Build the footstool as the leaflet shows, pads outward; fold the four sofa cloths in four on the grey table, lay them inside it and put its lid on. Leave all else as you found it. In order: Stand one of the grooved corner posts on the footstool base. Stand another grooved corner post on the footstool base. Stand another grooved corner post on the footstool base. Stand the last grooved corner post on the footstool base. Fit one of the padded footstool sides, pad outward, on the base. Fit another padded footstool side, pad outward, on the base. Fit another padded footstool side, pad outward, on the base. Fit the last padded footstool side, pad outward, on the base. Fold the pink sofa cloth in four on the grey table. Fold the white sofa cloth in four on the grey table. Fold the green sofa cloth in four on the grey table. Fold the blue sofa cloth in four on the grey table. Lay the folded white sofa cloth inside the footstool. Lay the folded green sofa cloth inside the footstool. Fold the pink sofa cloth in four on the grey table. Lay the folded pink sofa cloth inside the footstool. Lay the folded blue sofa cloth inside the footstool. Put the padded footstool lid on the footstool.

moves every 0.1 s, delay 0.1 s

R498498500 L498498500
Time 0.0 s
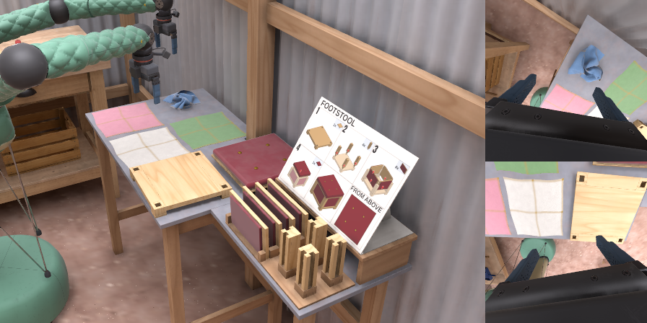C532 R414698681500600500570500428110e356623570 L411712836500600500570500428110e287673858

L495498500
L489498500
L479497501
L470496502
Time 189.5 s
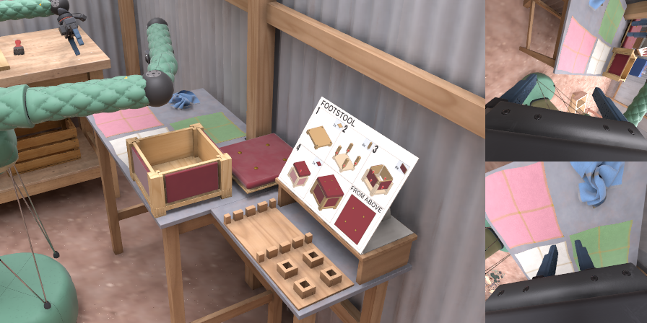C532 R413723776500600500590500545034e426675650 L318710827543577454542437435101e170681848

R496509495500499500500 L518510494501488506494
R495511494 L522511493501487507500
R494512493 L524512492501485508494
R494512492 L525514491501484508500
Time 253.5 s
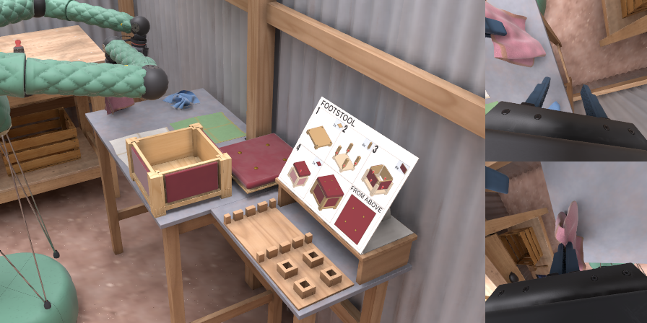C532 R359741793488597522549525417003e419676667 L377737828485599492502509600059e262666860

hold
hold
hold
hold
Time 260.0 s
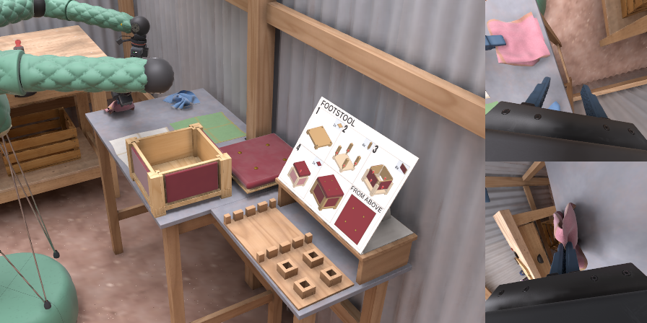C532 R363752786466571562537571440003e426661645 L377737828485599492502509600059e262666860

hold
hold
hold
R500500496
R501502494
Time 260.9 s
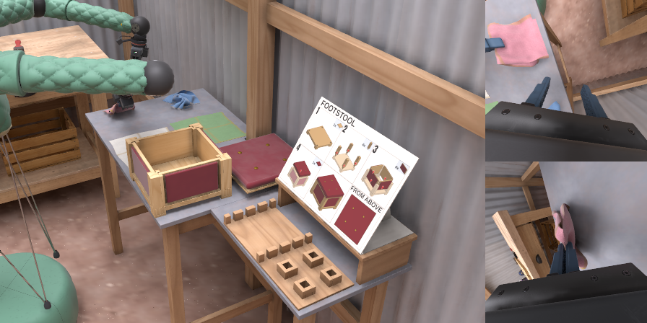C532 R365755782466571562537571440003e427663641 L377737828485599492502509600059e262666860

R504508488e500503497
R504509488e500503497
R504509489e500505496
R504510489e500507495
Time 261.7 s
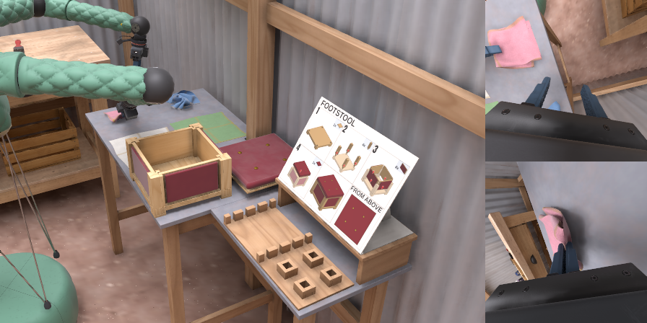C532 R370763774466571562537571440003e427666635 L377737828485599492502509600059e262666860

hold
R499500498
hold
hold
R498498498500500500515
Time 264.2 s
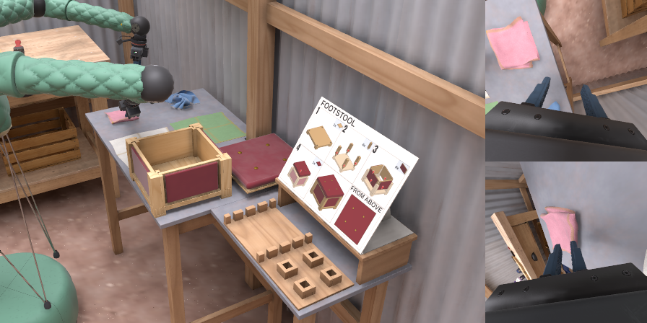C532 R374756767466571562537571439018e428659626 L377737828485598492502509600059e262666860

R500494497496500498500
R501493496493500497500
R502491495491500495500
R503489494489501493500
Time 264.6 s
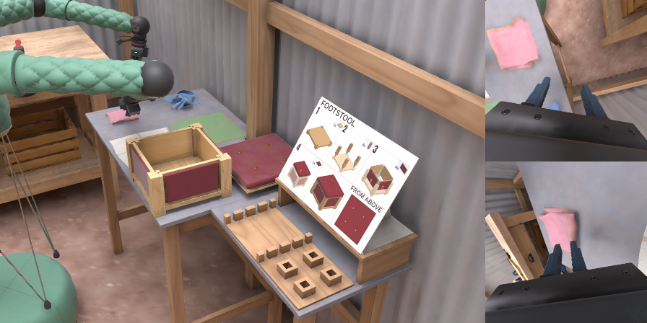C532 R375754766469577556539564434018e429652629 L377737828485599492502509600059e262666860

R503488493488500493500
R504487493487500493500e498473521
R504487493487500493500e496474525
R504486493488500493500e495474525
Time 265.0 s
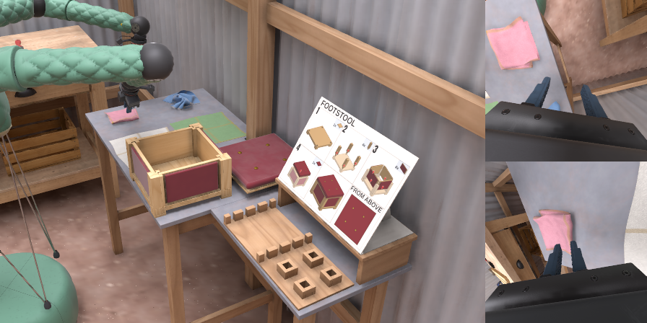C532 R377749764478588541545547424018e428639637 L377737828485599492502509600059e262666860

R504488493489500494500
R504489494490500495500
R502492495491500496500
R502493496494500496500
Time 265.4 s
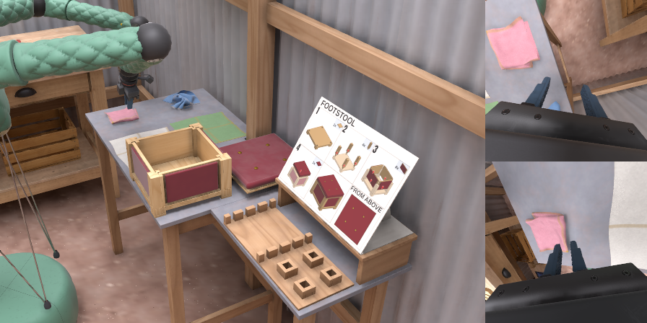C532 R379745761485595527548531418018e426630644 L377737828485599492502509600059e262666860

R501495497497500498500
R500497498499500499500
hold
R499499499
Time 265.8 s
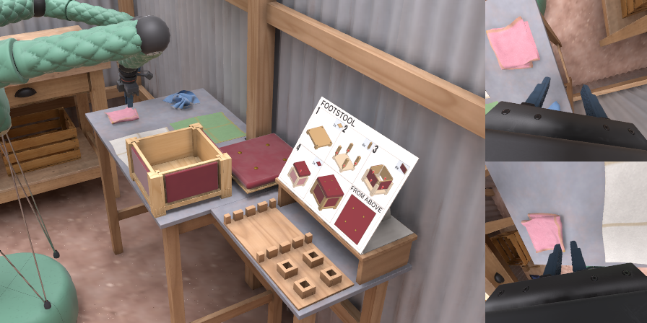C532 R379743761488597523549526417018e425628645 L377737828485599492502509600059e262666860

hold
hold
hold
R500499499
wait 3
R501498496500498500500 L500498495501498500500
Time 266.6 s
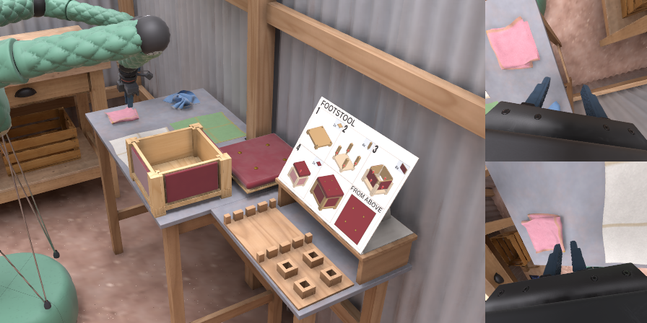C532 R379743761488597523549526417018e425628645 L377737828485599492502509600059e262666860

R502498494499497499500 L501498490501496500497
R504498490499495499500 L503498484501493499500
R505498487499493499503 L504498479502490499495
R508498483499491498500e501501492 L504498473503487499500
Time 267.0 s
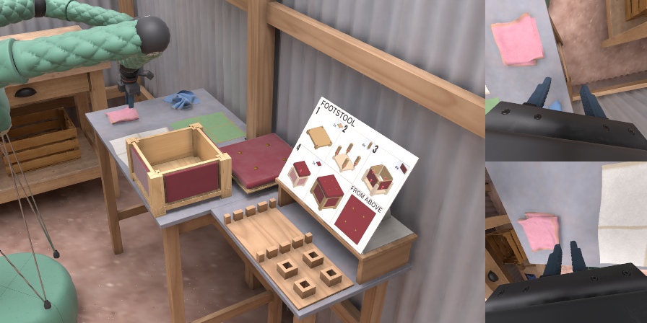C532 R381743758487597520555524420021e426628642 L378737822487599492492507599053e264666859

R510497480499488497500e501499489 L506498468503485498497
R511497479499487497500e502501486 L506498465503483497500
R511498478498487497503e502502487 L507497464503482497496
R511497478498487497500e502502486 L506497465502483498500
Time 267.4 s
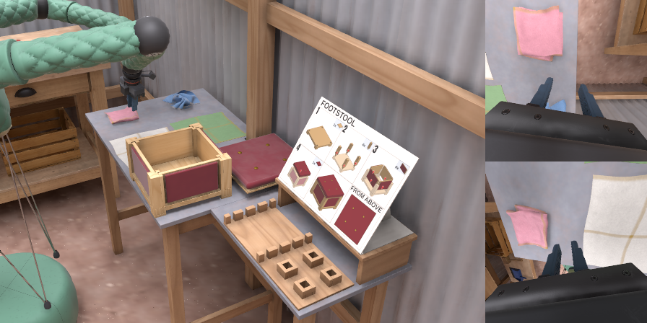C532 R386743749488598516570520431024e426626635 L381737808492599494468503595046e268668858

R510497478498487497500e501501488 L506498465502483498496
R511497478498487497500 L507498464503482498500
R511497478498487497504 L507498463503482498497
R511498478499487497500 L507498464503482498500
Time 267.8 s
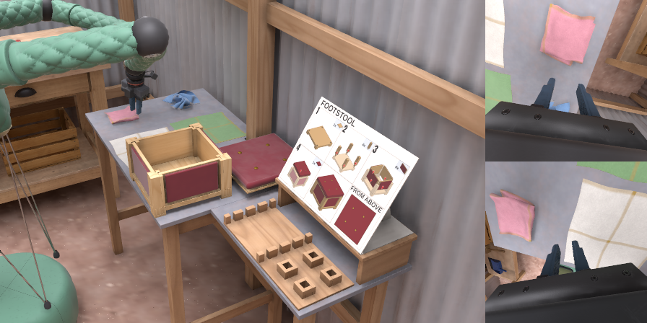C532 R391742740490599512583515446028e426624628 L384736793496600496444501583039e276670856

R512498478499487497500 L506498465503482498497
R511497478498487497500e500499489 L506499466503483498500
R511497478498487497503e500499488 L505500468502483498500
R511497478498487497500e500500487 L505502470501482499500
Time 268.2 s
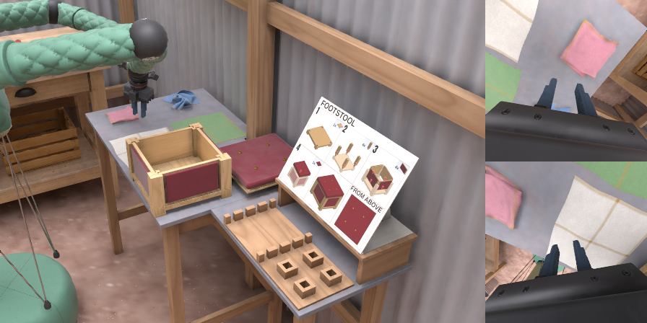C532 R396741731492599508592510462031e426623621 L387736779499600500425500566036e284672852

R511498478498487497500 L504503472501481499500
R511497479498487497500e501509483 L504504473501482500500
R511497479498487497503e502518478 L504504475500482500500
R512497478498487497500 L505504475500482500500
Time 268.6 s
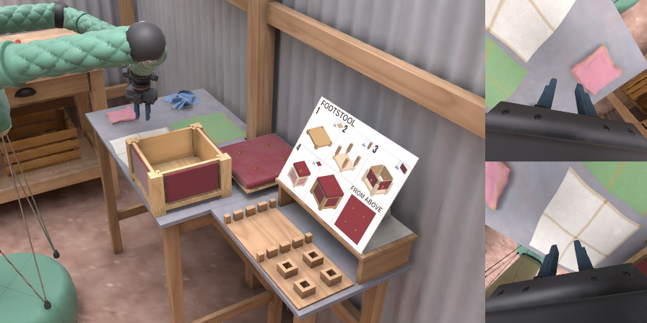C532 R401741722495600504598506481034e426625611 L389739768499600501410499543036e292676848

R511497479498487497500 L504504475500482500500e519509488
R510497480498487497500 L504505474500482499500e520508487
R510498481499487498500 L504505475500482499500
R509500483499487498500e500515484 L503505476500482500500
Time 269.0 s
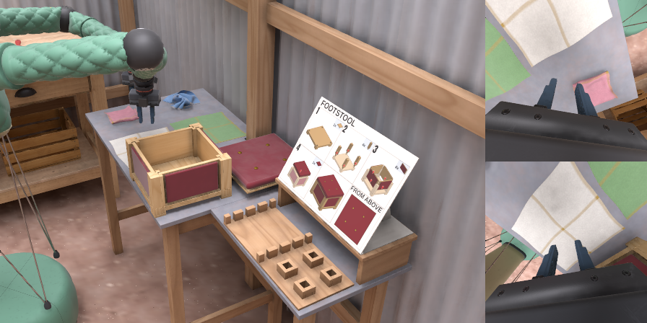C532 R406740714498600501600502501034e425624603 L391741757500600501401500517036e299679843

R508502484499487498503e501523482 L503504476500482500500
R506504487499487499500e501519488 L504504476500483500500
R505505489500487499500e500510494 L504504475500483500500
R504506491500487499500 L504505475500482500500
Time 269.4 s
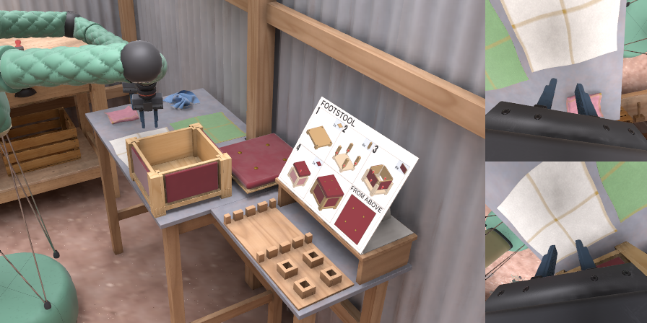C532 R410742708500600500598500520037e425630596 L393744746499600501400499491036e306684837

R503506492500487500500 L503504477500482499500
R503506492500487500500 L503504477500482499500
R503506492500487500500 L503505477500483500500
R502505494500489500500 L503504480499486500500
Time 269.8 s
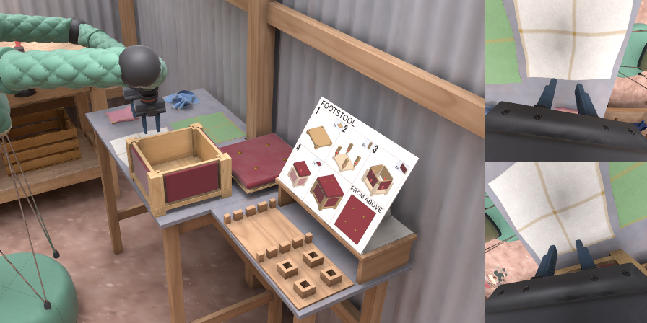C532 R412745704499600500592500539037e424632592 L395746737500600501406500465036e313689831

R502504495500491500500 L502503485500488500500
R501502496500494499500 L501501489500492499500e506514489
R500501498500496499500 L500500493500495499500e502519490
L499500497500497500500e500515493
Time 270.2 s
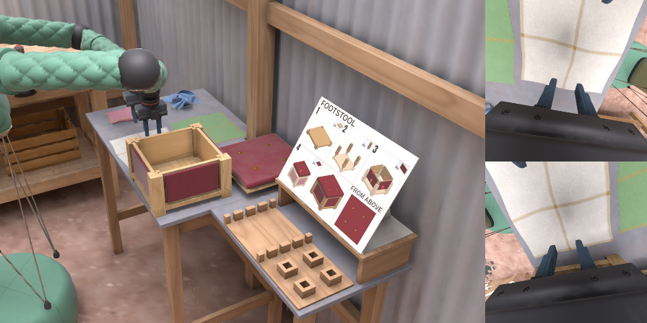C532 R413747702500600500588500548037e424633591 L396747731500600501412500453036e315695827

hold
hold
hold
hold
hold
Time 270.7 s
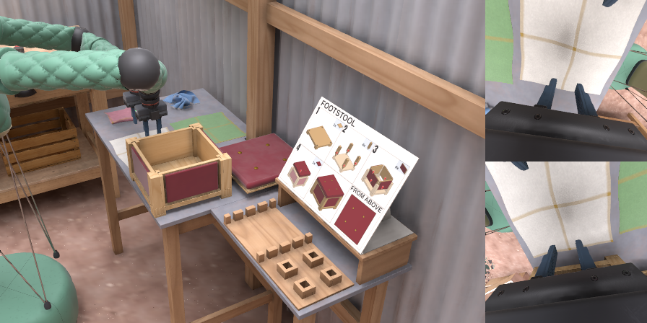C532 R413747702500600500588500548037e424633591 L396748731500600501412500452036e315696827

L498498501
R498498501
hold
hold
hold
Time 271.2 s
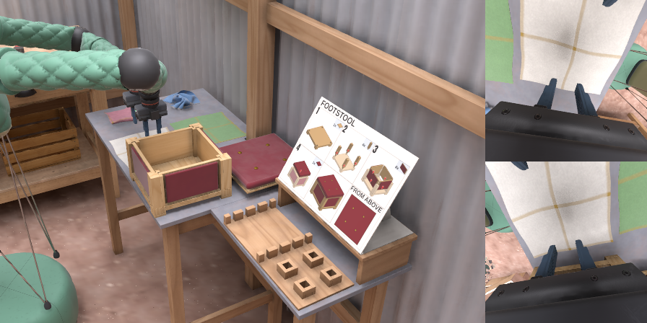C532 R412747703500600500588500548037e424633591 L396747731500600501412500452036e315696827

R498504500 L498504501
R498511500 L498511501
R498520501e504525505 L497520502
R499527501e504532505 L497527502499501499500
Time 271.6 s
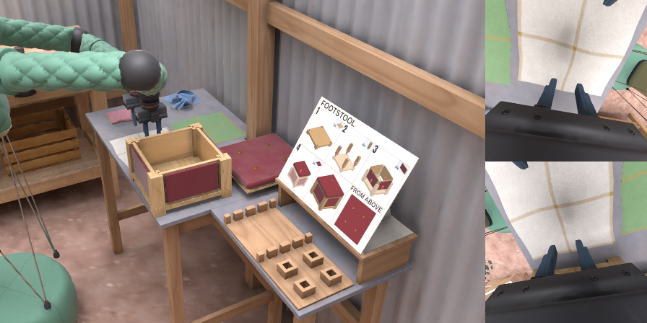C532 R412752703500600500588500548037e425637592 L396752732500600501412500452036e313698826

R498531499e503530508 L497530502
R498529500500500500500e503523511 L496529503e495516497
R498522500 L497521502
R498513501 L498513502500501500500
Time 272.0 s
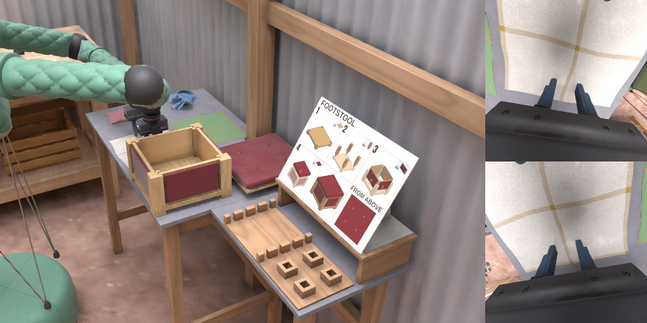C532 R412764703500600500588500548037e426646594 L395764733500600500412500453036e311703826

R497508500 L497508501500501500500
hold
L499498500
hold
R499499500
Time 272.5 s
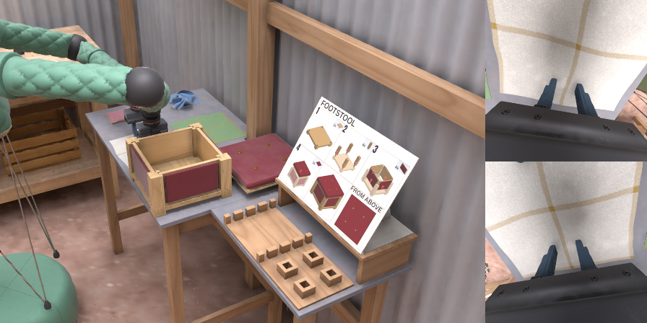C532 R412767703500600500588500548037e426648594 L395767733500600500411500453036e310704826

R499500500 L499500500
R499501500 L499501500
R499501500 L499502500
R499501500 L499502500
R498501500 L498502500
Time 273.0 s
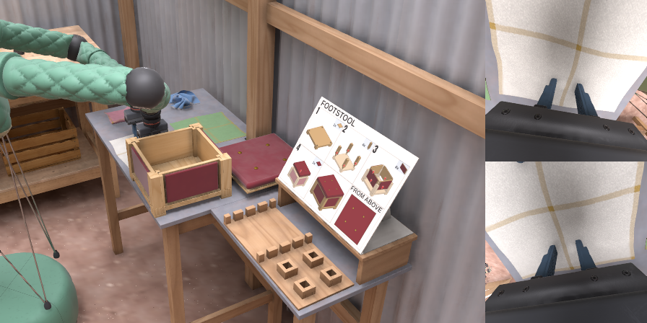C532 R412768703500600500588500548037e426648595 L395768733500600500412500453036e310705826

R498502500 L498501500
R499502500500500500497 L499502500
R499502500500500500492 L499502500500500500493
hold
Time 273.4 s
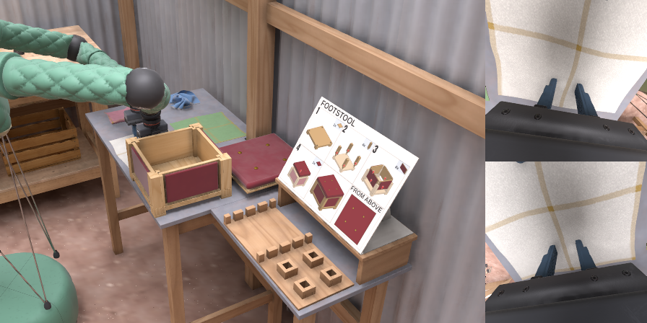C532 R412768703500600500588500548035e426649595 L395768733500600500411500453036e310705826

hold
hold
R499501500499500500494 L499501501500500500494
hold
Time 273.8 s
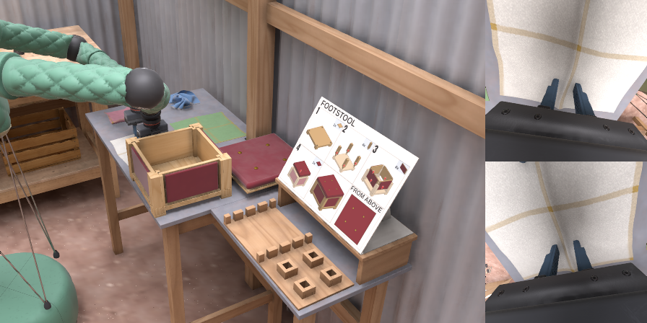C532 R412768703500600500588500548023e426649595 L395768733500600500411500453023e310705826

R498501500500500500494 L498502501500500500493
hold
R498501499500500500494 L498501500500500500494
hold
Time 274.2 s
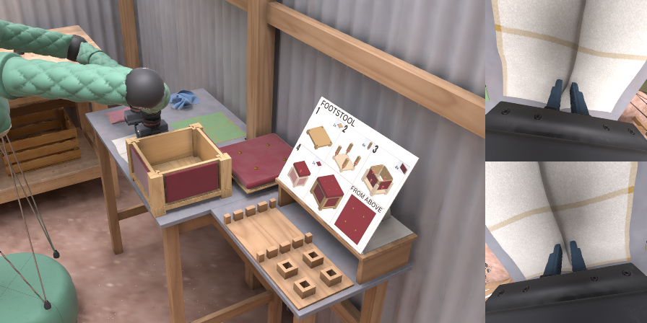C532 R412768703500600500588500548011e426649595 L395768733500600500411500453011e310705826

R498501500500500500496 L498501500500500500497
hold
R498501500500500500495 L499502500500500500495
hold
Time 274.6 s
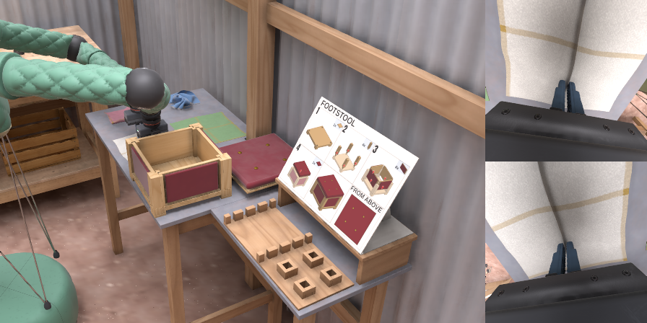C532 R412768703500600500588500548002e426649595 L395768733500600500411500453002e310705826

hold
L498501501
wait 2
R498498500 L498498501
R498494501499500501500 L498494502
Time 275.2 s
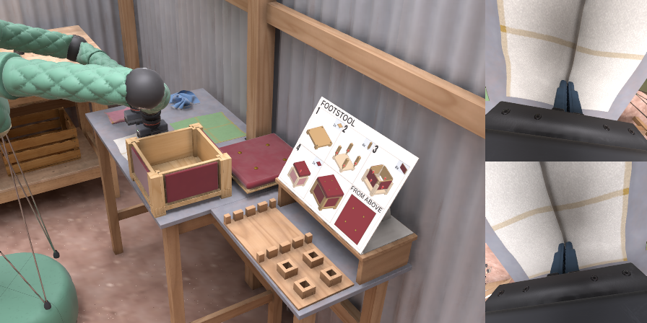C532 R412768703500600500588500548002e426649595 L395768733500600500411500453001e310705826

R497487502 L498487503499500501500
R496480503499500501500 L497480503499499502500
R496475504499500502500 L496475504499499502500
R496472504498500503500 L496473505499500502500
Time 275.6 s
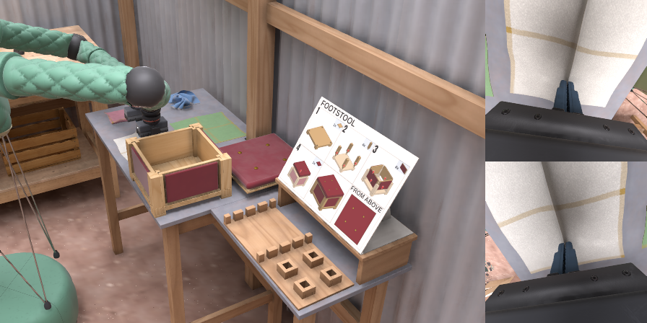C532 R411762704498600499588502548002e426645594 L394762734498600499412498453001e310702827

R495473504498500503500e501487506 L496473505498500503500
R494476505497500504500 L495476505498500505500
R493479506496500506500 L494479506497500507500
R492482505496500508500 L492482506496500508500
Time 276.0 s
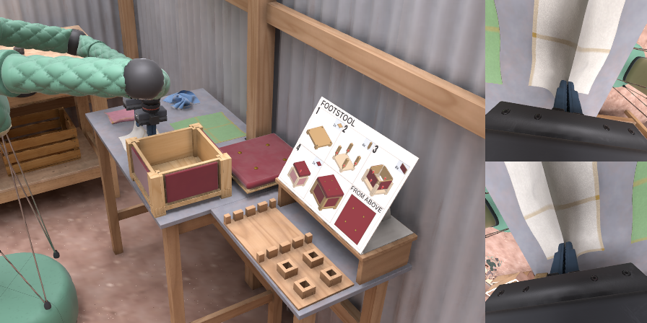C532 R410752705493600496587509548002e426640596 L393752736493600496412492453001e310698829

R492483505495500509500 L491483505495500509500
R492484505495500509500 L491484505495500509500
R491483505495500509500 L491483505495500509500
R491483505495500509500 L491483505495500509500
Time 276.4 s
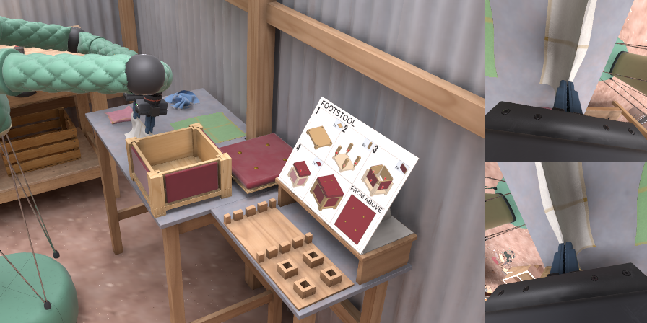C532 R407745708480597489585523547002e426639599 L390745738480597489414477454001e309697831

R491484504495500509500 L491484504495500509500e502496501
R490487503495500509500e502501516 L490487503495500509500e504489503
R490490500495500509500 L490490501495500509500e506483503
R490493498495500509500 L490492499495500509500e508480502
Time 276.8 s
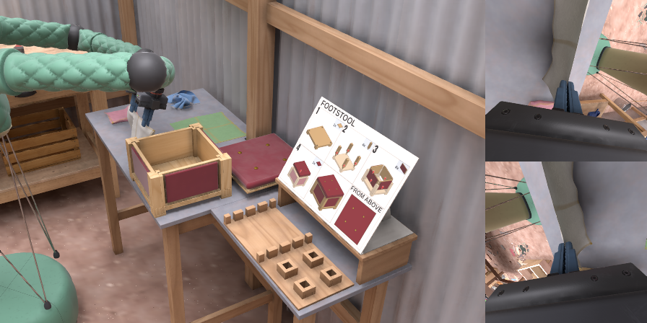C532 R403739709467593482581538545002e427638603 L386739739468593482418463456001e309692833

R489495496495500509500 L488495496495500510500e508484500
R488497495494500509500 L488497495495500509500e506493498
R489498495495500508500 L490498495495500508500e505497497
R491498496496500507500 L491498496496500507500e505496498
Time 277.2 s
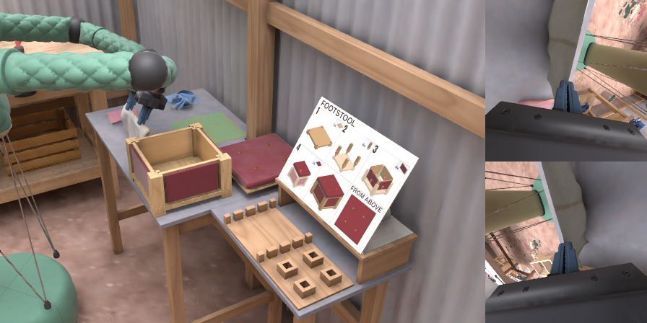C532 R399738707455586475575551541002e427640605 L382738738456586475424449459001e311686834

R493498497497500505500 L493498497497500505500e506494498
R495498498498500503500 L495498498499500503500e506493498
Le504497498
hold
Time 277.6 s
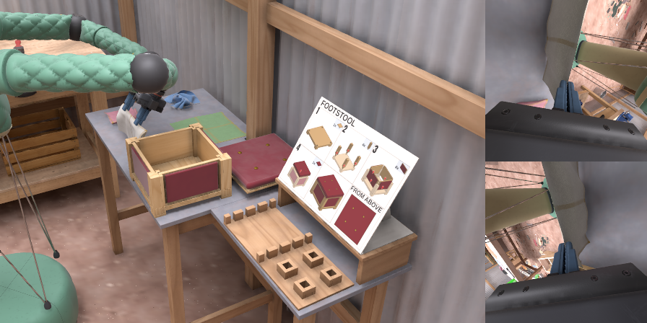C532 R397738706450582472572557539002e427642605 L380738737450582473428443461001e312683834

L498499500499500500500
hold
hold
hold
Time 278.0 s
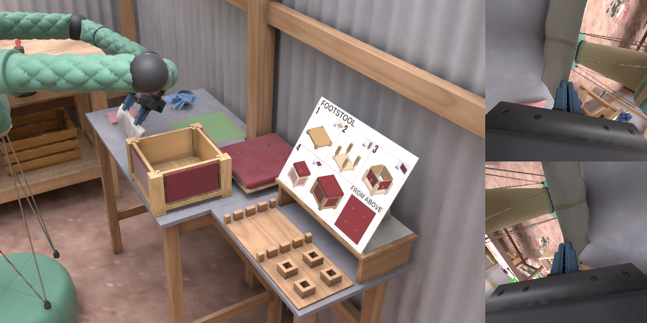C532 R397738706450582472572557539002e427642605 L380738736450582472428443461001e312683834

hold
hold
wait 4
R501501501 L501501502
R503503503 L503504503
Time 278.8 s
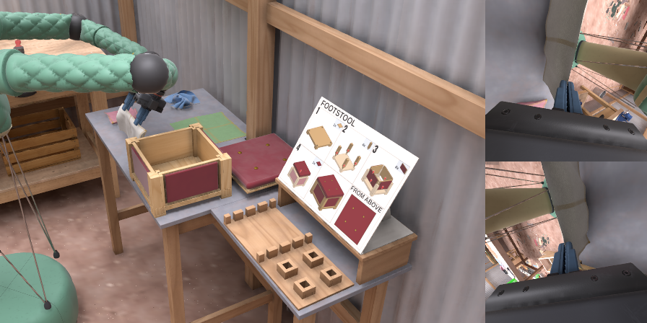C532 R397738706450582472572557539002e427642605 L380738737450582472428443461001e312684834

R507507505 L506507505
R509509506 L509509507500500501500
R511510507 L511510507
R511509507 L512510508
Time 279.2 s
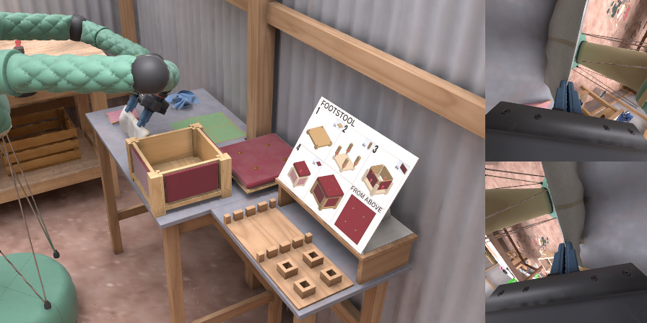C532 R401741708450582472572558539002e428645608 L384742739449581472428442462001e313685832

R511508507 L511508508
R511508507 L511508508
R512509507e502509517 L512509508
R512509507e502509518 L512509507
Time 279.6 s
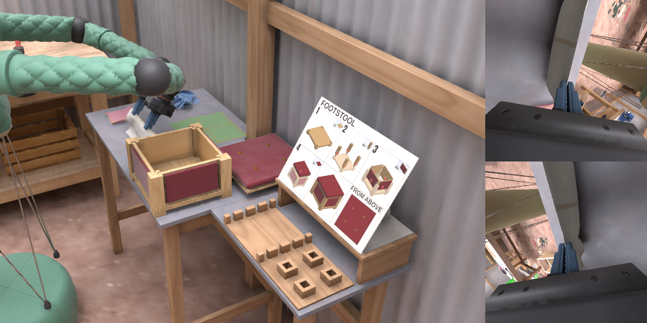C532 R406746711449582472572558539002e428647612 L389746742449581472428442462001e315686830

R512509508e502510518 L511509507
R511510507e502511517 L510510507
R511509507 L511509507
R510510507 L511510507
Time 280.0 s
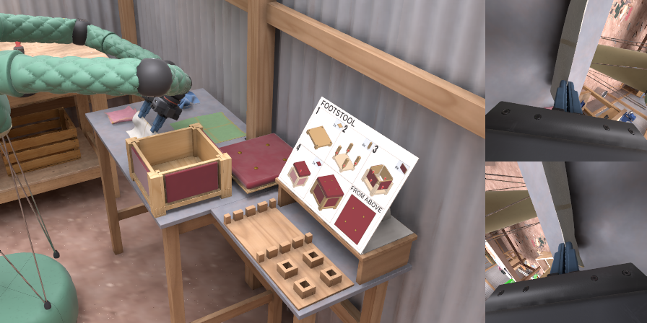C532 R412751715449582472572558539002e429650616 L395751745449581472428442461001e317688828

R510511506 L510511506
R510511506 L510511506
R510511506 L510511507
R510511506 L510511507
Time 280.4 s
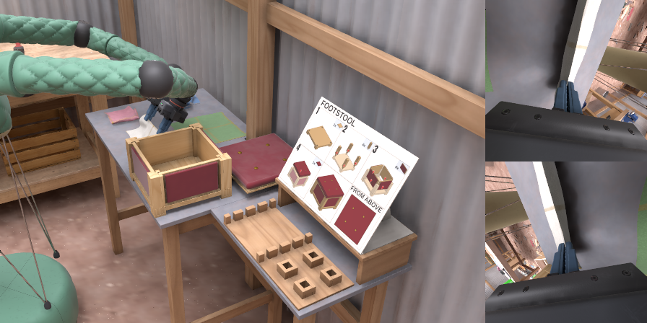C532 R417756717449582472572558539002e429654620 L400756748449581472428442461001e320689825

R510511506 L510511506
R510511507e499511519 L510512506
R510510507 L510511507
R510510506 L510510507
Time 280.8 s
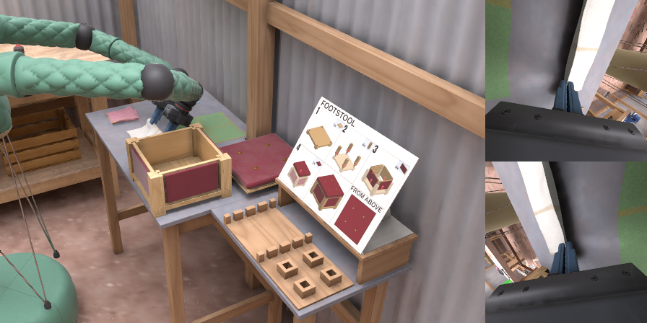C532 R422761720449582472572558539002e429656625 L405761750449581472428442461001e322691822

R507509504 L507509505
R505505503 L505505503
R502501502
L499499501
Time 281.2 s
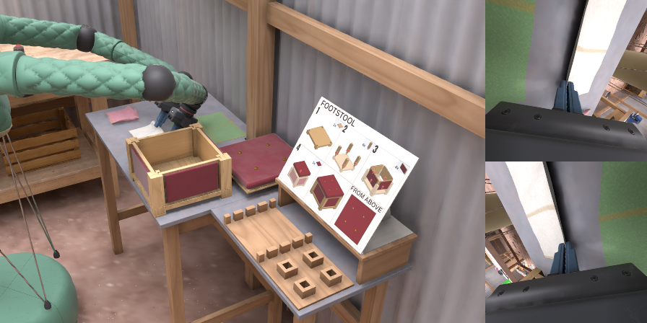C532 R425765722449582472572558539002e428659627 L408765752449581472428442461001e324692820

hold
hold
R499499500500500500516 L499499500500500500516
hold
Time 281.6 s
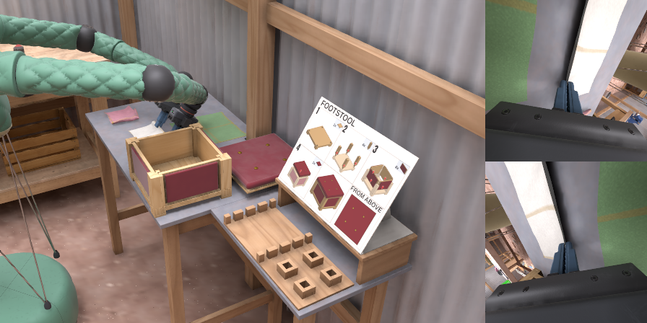C532 R425765722450582472572557540002e428659627 L408765752449582472428442461001e324692820

hold
hold
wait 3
R500496501 L500496501
R502493502 L502494502
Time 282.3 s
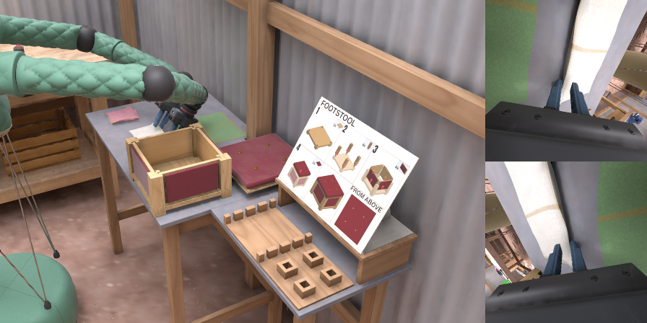C532 R425765722450582472572558539018e428659627 L408765752449581472428442461017e324692820

R504490503 L504490503
R505488504 L504488503
R506485504 L506484504
R506482504e500497512 L506482505
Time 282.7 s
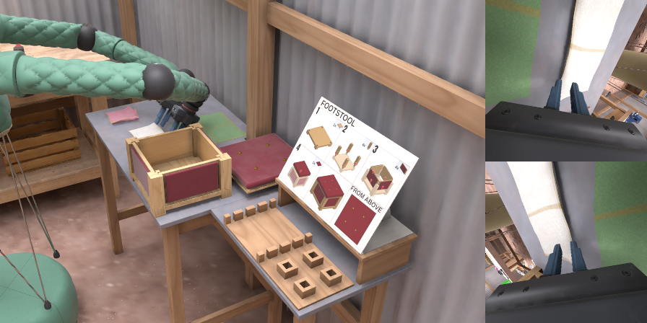C532 R427761723450582473572557540018e428657628 L410761753449582472428442461017e325689820

R504486503e500498513 L504486503
hold
hold
hold
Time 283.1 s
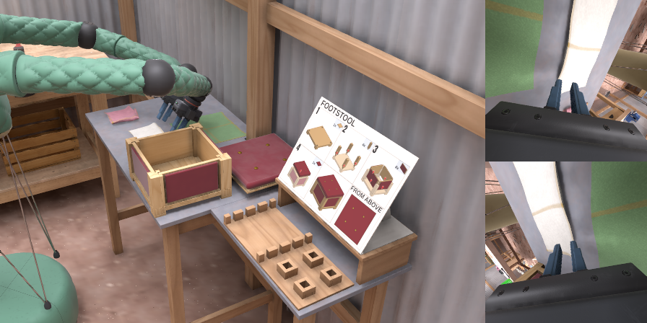C532 R429757724449582472572558539018e429655628 L412757754449581472428442461017e326688820

R499497500500500499500 L498498500500502498503
R499496500501500498503 L498497499500503496509
R500494500502499497500 L498495498500505495500
R502492499502500496506 L497493498499507494509
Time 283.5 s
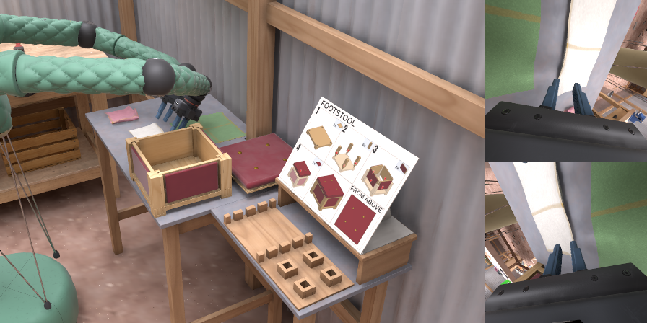C532 R430756724452583473573555541021e429654627 L412757754452584474424445465026e325687821

R503490499503500494500 L497492497499510491500
R503489499504500493503 L497491496499512489510
R504487500504500493500 L496490495500513489500
R504487500504500493504 L496490495500514488510
